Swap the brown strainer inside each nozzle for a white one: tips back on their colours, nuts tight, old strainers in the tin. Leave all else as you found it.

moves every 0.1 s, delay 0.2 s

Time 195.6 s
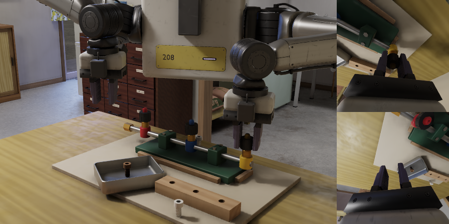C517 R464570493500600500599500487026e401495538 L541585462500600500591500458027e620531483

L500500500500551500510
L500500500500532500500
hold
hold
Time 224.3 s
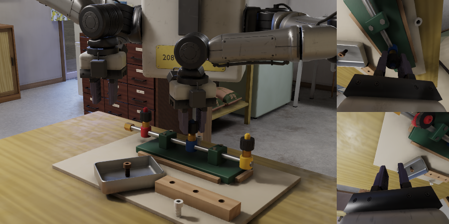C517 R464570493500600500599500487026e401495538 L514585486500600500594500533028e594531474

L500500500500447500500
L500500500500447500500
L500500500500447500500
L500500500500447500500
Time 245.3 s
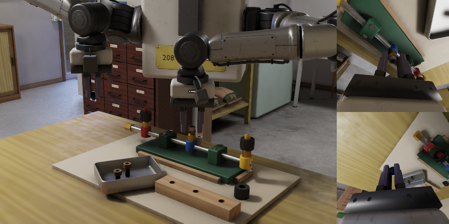C517 R455570508500600500600500508010e390497550 L513584486500600500400500507026e594530474

R515501494 L501487498500499500517
R528502489e522493475 L506484488500493500500
R540502485e533491465 L512485478500487500500
R548502482e540493461 L516488470500483500500
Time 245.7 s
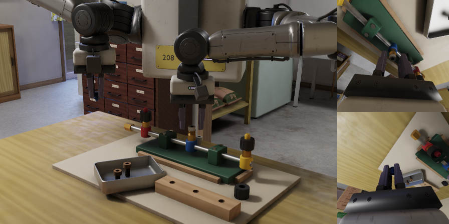C517 R458570507500600500600500508010e393496547 L514581486500600500400500506035e594528474

R551503482e543496462 L518491466500481500500
R551503482e544499465 L518493464500481500500
R551502481e545501468 L518494464500481500500
R551503481e546503471 L518495465500481500500
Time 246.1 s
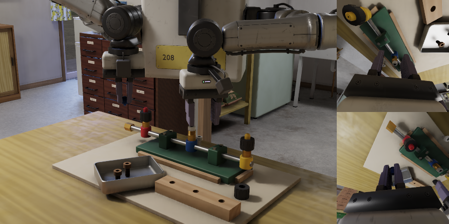C517 R477571500499600500600500508010e409493531 L520576474500600500401500483043e601526476

R551504481e546505474 L519497465500481500500
R549506482e544507477 L519501464500481500500
R544507484e541509481 L518507465499481500500
R529509489e527508488 L515518470499481500500
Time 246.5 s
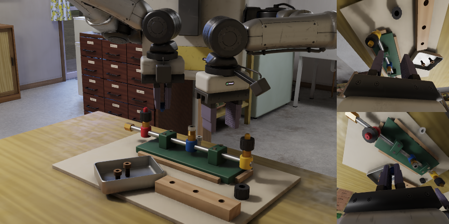C517 R499573491499600501600500508010e429495518 L528574458500600501410500456043e607525478

R515510494 L512527476500481500500
R505507498 L508533484500481500500
L505536491500482500500
L502530496499488500500
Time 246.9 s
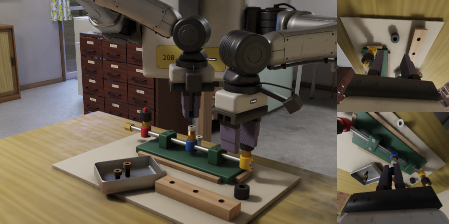C517 R513576486500600500600500508010e442498512 L534581445500600500427500432043e609529478

L500520498499493500500
L500510499
hold
hold
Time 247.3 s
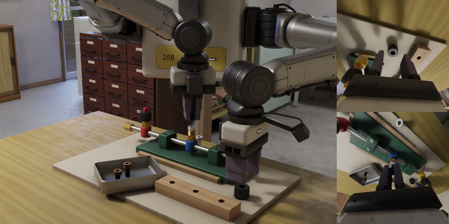C517 R514577486500600500600500508010e443499512 L536593443500600500441500419043e609535478

hold
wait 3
R500502500 L500504500
R500505500 L500509500
R500507501 L500515501
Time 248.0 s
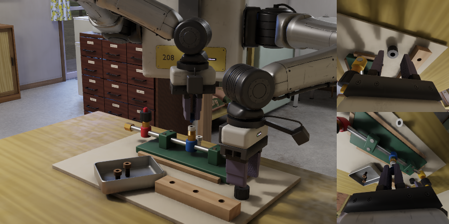C517 R513577486500600500600500508010e443499512 L536594442500600500442500419043e609536478

R500508501 L500519501
R500507500 L500516500
R500505500 L500511500
R500503500 L500505499
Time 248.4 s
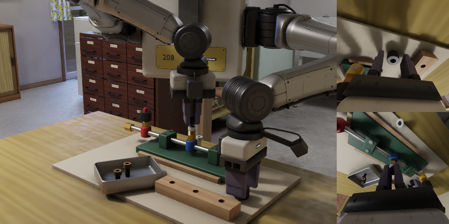C517 R513580486500600500600500508010e443500511 L536601443500600500442500419043e608538478

hold
hold
L499500500500500500460
L499500501500500500460
L500500501500500500460
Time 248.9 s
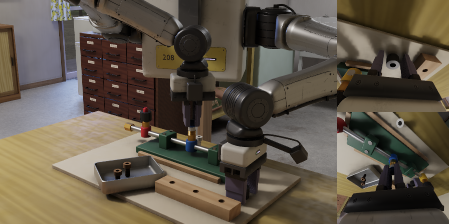C517 R513581486500600500600500508010e443501511 L536603443500600500442500419043e608540478

hold
hold
L500500500500500500466
hold
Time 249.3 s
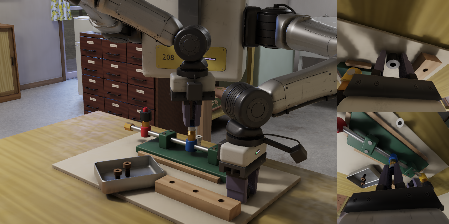C517 R513581486500600500600500508010e443501511 L536603443500600500442500419029e608540478

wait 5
R500501500500500500512
hold
hold
hold
hold
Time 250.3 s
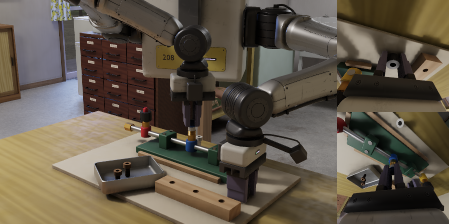C517 R513581486500600500600500508010e443501511 L536603443500600500442500419028e608540478

hold
R500495500 L500496500
R500487500 L500489500
R493483501500500500504 L500478500
